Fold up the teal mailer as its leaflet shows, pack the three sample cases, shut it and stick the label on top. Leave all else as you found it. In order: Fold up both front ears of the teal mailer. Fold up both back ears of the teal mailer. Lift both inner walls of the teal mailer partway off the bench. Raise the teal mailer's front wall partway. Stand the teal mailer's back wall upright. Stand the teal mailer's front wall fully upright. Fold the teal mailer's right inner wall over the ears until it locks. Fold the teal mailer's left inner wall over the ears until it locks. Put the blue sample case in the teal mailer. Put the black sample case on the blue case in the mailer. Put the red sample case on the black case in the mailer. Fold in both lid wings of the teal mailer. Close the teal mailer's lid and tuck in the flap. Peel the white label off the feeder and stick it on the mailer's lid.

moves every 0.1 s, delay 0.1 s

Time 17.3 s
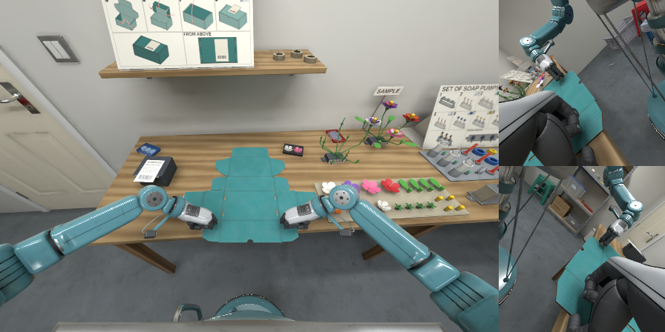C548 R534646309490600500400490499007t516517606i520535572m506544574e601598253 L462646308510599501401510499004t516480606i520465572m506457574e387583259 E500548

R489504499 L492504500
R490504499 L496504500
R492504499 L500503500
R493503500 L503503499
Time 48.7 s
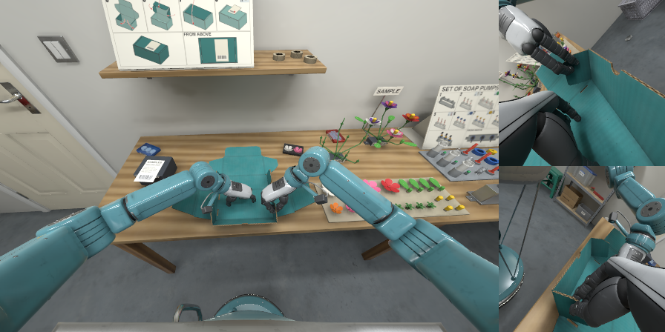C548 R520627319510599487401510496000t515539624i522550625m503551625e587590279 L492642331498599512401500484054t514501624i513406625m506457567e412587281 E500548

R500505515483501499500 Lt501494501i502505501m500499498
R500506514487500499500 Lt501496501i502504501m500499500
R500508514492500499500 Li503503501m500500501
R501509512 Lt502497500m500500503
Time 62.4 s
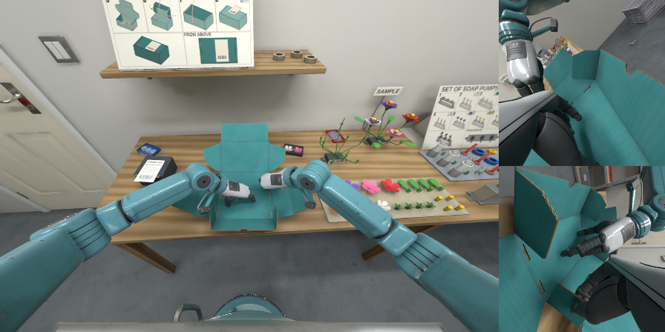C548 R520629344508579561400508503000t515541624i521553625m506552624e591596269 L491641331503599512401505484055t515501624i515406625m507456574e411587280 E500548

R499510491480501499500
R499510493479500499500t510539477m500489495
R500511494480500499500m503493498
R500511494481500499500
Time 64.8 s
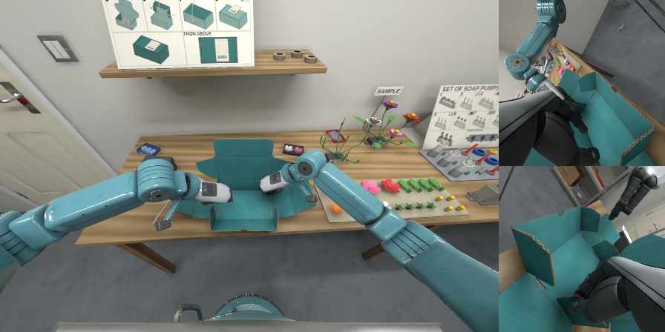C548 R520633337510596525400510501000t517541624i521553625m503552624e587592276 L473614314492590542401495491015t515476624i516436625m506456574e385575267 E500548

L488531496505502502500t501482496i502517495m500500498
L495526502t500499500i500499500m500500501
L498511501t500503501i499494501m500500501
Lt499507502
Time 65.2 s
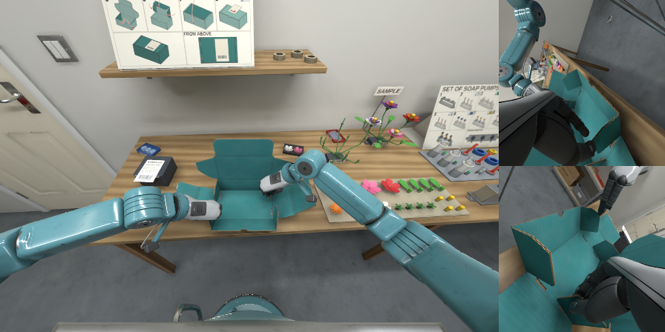C548 R520633336510596525400510501000t517541624i521553625m503552624e587592276 L468622312490587548400493493006t516469623i516440624m506456574e383576261 E500548

hold
hold
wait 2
L501501502
hold
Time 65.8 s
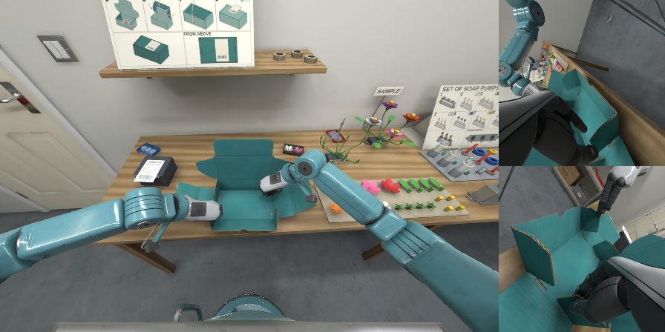C548 R520633336510596525400510501000t517541624i521553625m503552624e587592276 L468622312490587548400493493014t515474624i515434625m506456574e383577261 E500548

Rt503538477
L500500500
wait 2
L499508506
L498516510500501500500
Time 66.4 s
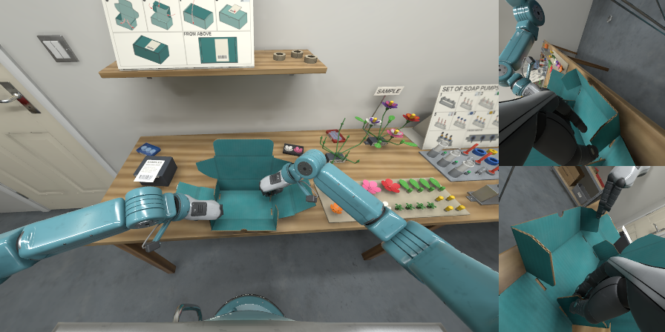C548 R520633336510596525400510501000t516541624i521553625m503552624e587592276 L468622313490587548400493493014t515474624i515434625m506456574e384577262 E500548

L497518511
L498515509
L499509505
hold
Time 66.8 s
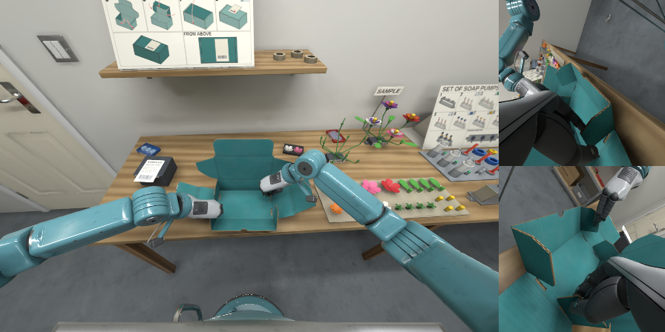C548 R520633336510596525400510501000t516541624i521553625m503552624e587592276 L467629317491587548400493494014t515474624i515434625m506456574e385578262 E500548

hold
hold
Lt500493500i500504500
Rt502538478
Lt500494500i500504500
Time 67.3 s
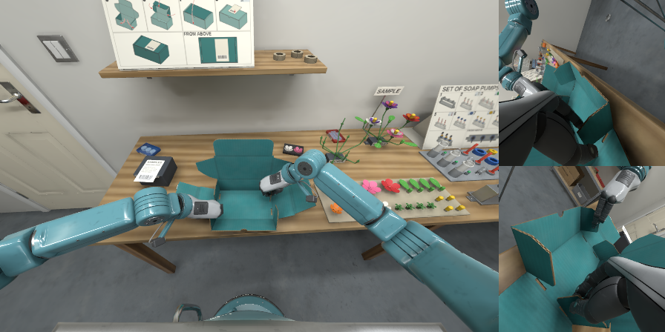C548 R520633336510596525400510501000t516541624i521553625m503552624e587592276 L467629317491587548400493494008t515469625i516436625m506456574e384578262 E500548

Lt500495500i500504500
Lt500495500i500504500
Lt500495500i500504500
Lt500495500i500504500
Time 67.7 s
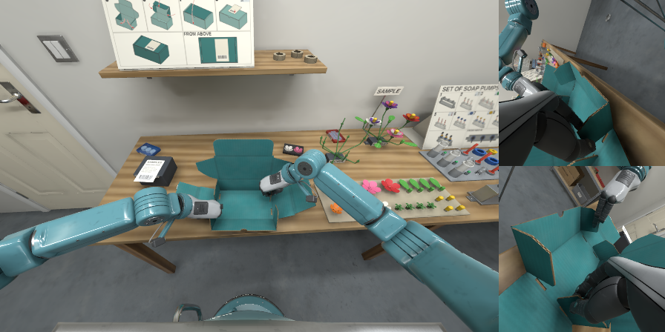C548 R520633336510596525400510501000t516541624i521553625m503552624e587592276 L467629317491587548400493494000t515463625i516441625m506456574e384578262 E500548

Lt500495500i501504500
Lt500495500i501505500
Li501505500
Lt501491497i501507497
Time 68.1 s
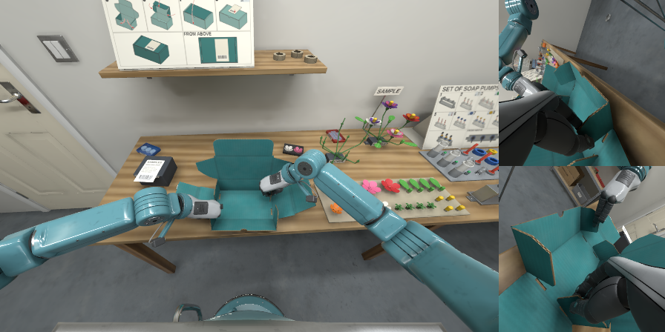C548 R520633336510596525400510501000t516541624i521553625m503552624e587592276 L467629317491587548400493494000t515460625i516444626m506456574e384578262 E500548

Lt503476489i504522489m500500497
Lt505463479i507534479
Lt505461476i508537476m500500497
Lm500500497
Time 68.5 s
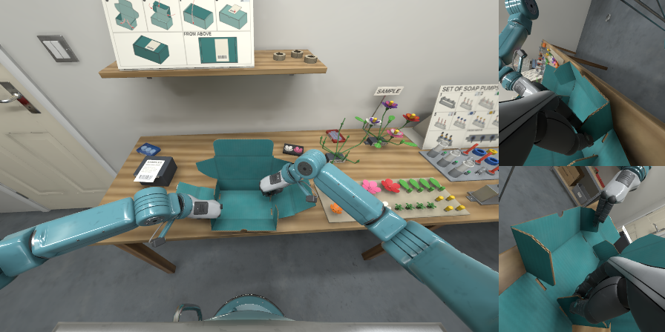C548 R520633336510596525400510501000t516541624i521553625m503552624e587592276 L467629317491587548400493494000t516457624i516445625m506456572e384578262 E500548

Lm500500497
Lm500500497
Lm500500497
hold
Rt501538477m502491495 Lm500500497
hold
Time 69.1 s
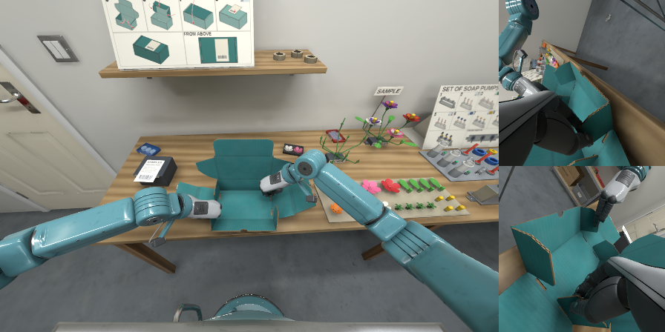C548 R520633336510596525400510501000t516541624i521553625m504552624e587592276 L467629317491587548400493494000t516456624i516445625m506456566e384578262 E500548

Lm500500497
hold
hold
Lm500499499
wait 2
L499501505493500501500
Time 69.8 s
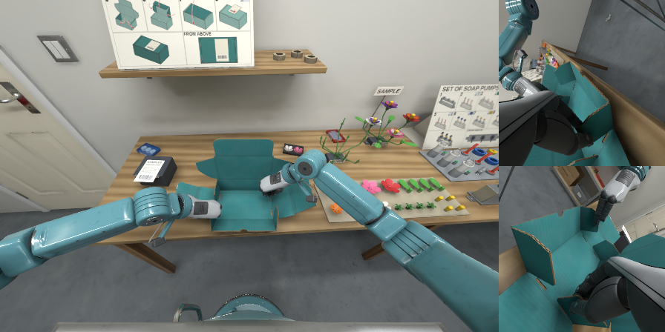C548 R520633336510596525400510501000t516541624i521553625m506552624e587592276 L467629317491587548400493494000t516456624i516445625m506455563e384578262 E500548

L499503510486500500500
R500505499 L499504513482501499500
L499504513481501497500
L498505511484501495500
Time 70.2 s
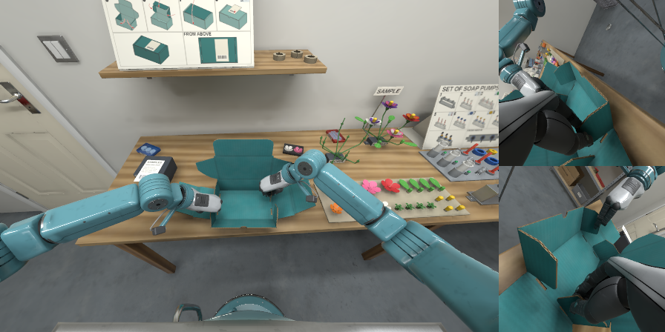C548 R520633336510596525400510501000t516541624i521553625m506552624e587592276 L467630320493595531400493497000t516456624i516445625m506455563e388575269 E500548

L498505508488500495500
L498505506490500495500
L498505506490500496500
L498505506490500496500
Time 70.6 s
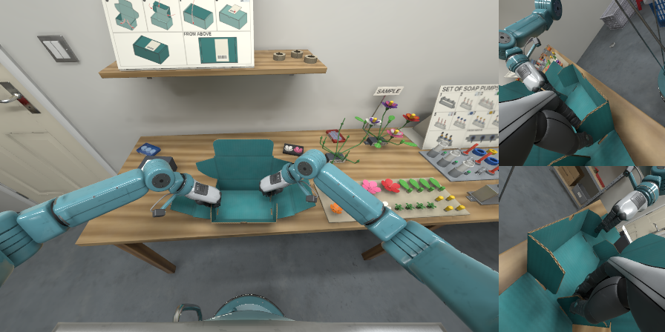C548 R520633337510596525400510501000t516541624i521553625m506552624e587592276 L467631323501599512400501498000t516456624i516445625m506455563e390575272 E500548

L498505506490499495500
L498505506490499495500
L498505506490499495500
L496506507488498493500
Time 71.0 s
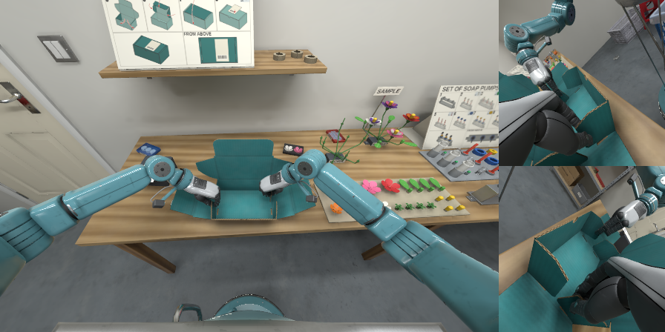C548 R520633336510596525400510501000t516541624i521553625m506552624e587592276 L467632324507600500400507496000t516456624i516445625m506455563e393577274 E500548

L496507508486497491500
L496507508486497491500t505464478
L497507507488497492500
L497507505493498495500
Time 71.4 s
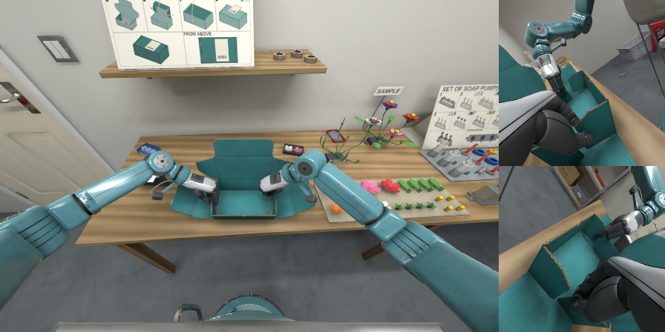C548 R520633336510596525400510501000t516541624i521553625m506552624e587592276 L466634326520596482402518490000t516456624i516445625m506455563e398580277 E500548

L497507504497499497500
L498507503e503500502
L499508503
L499509503
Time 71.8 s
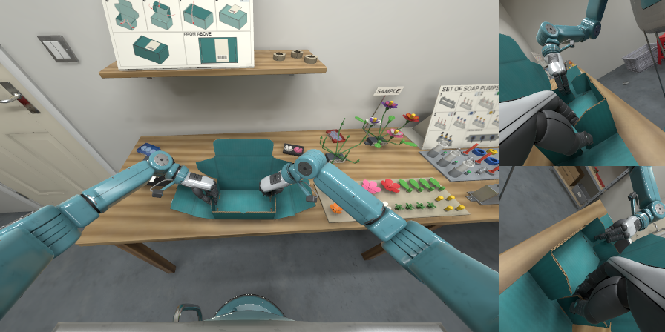C548 R520633337510596525400510501000t516541624i521553625m506552624e587592276 L465636328524594478403522488000t516455623i516445625m506455563e400580278 E500548

L499511503
hold
Lt505463477
hold
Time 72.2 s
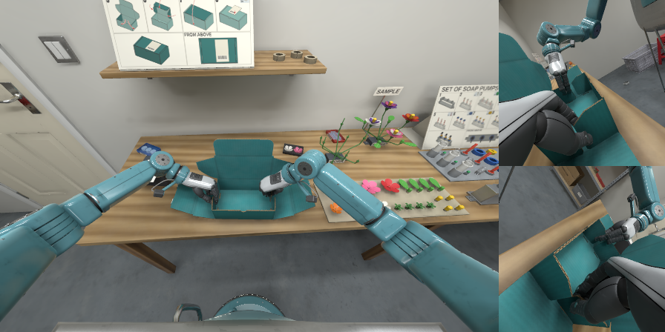C548 R520633337510596525400510501000t516541624i521553625m506552624e587592276 L466636329525594479403523488000t516455623i516445625m506455562e400581278 E500548

hold
R500501502500500500500
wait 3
Rt501534481i497477487m499490496
Rt500517493i499489495m499496498
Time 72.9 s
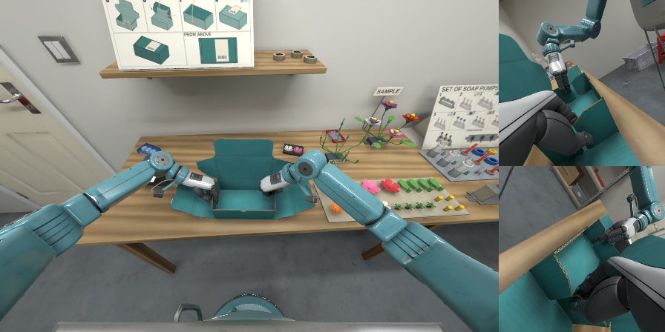C548 R520633337510596526400510501000t516541624i522553625m505553625e587592276 L465636329525595479403523488000t516455623i516445625m506455562e400580278 E500548

Rt500499500i500501500m501500500
Rm501501500
Rt500499500i500502500m501502500
Rt500499500i500502500m500502500
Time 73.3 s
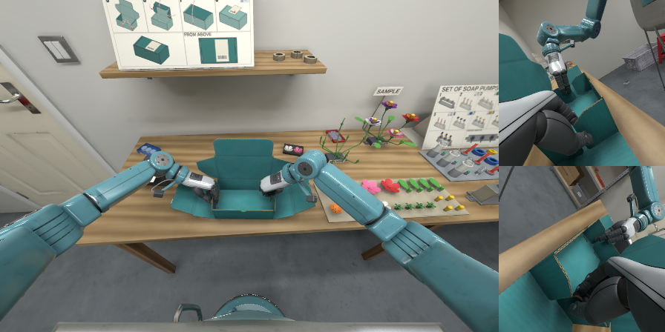C548 R520633337510596525400510501001t516539624i522556625m506555625e587592276 L466636329525595479403523488000t516455623i516445625m506455562e400580278 E500548

Rt500497500i500504500m500504500
Rt499489500i500509500m500510500
Rt499485500i500514500m499515500
Rt500482500i499517500m499517500
Rt500486500i499514500m499514500
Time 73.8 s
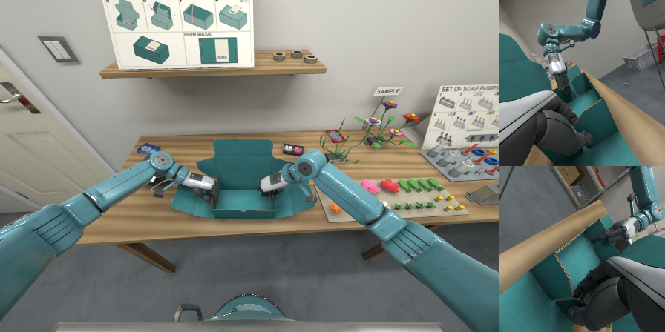C548 R520633337510596525400510501025t515527624i522567625m505567625e587592276 L465636329525595479403523488000t516455623i516445625m506455562e400580278 E500548

hold
Rm499504500
hold
hold
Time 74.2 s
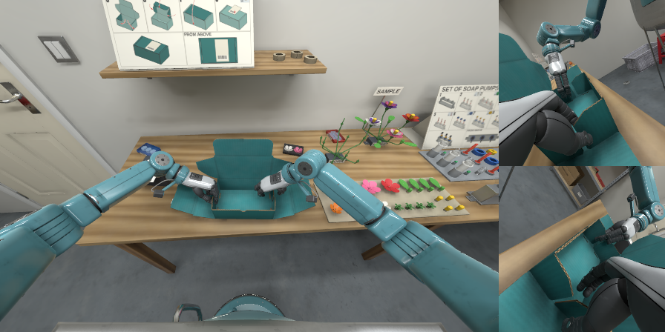C548 R520633337510596525400510501048t515516624i521578625m504579625e587592276 L465636329525595479403523488000t516455623i516445625m506455562e400580278 E500548

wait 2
R500501500499500500500
R499500498
R499498498
R499497499
R501490500500500501500
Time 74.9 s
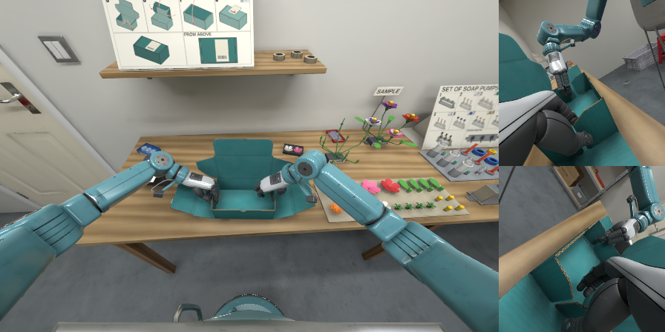C548 R520632336510596525400510501048t515516624i521578625m504579625e587592276 L465636329525595479403523488000t516455623i516445625m506455562e400580278 E500548

R504482500502499503500
R506476500503499505500
R507476500503500505500
R513478501502500507500
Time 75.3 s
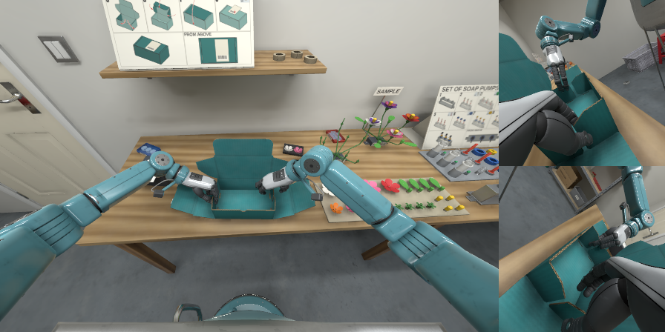C548 R521624335505596528400505501048t515516624i521578625m504579625e591591275 L465636329525595479403523488000t516455623i516445625m506455562e400580278 E500548

R524482501501498509500
R538489502498497512500
R548496504496497514500
R553499505495497515500
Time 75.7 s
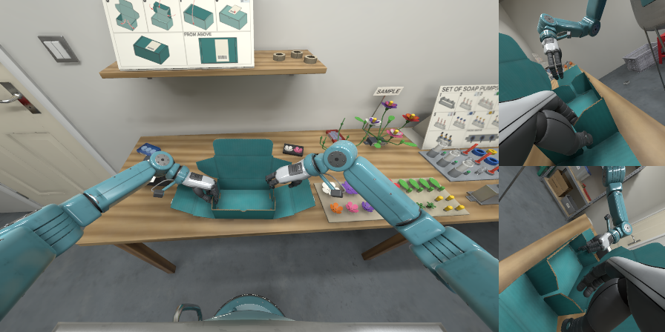C548 R533618335490596528400490498048t515516624i521578625m504579625e602588269 L465636329525595479403523488000t516455623i516445625m506455562e400580278 E500548

R554500504494497514500
R554500504494496514500
R553501505495496514500
R538501503496497510500
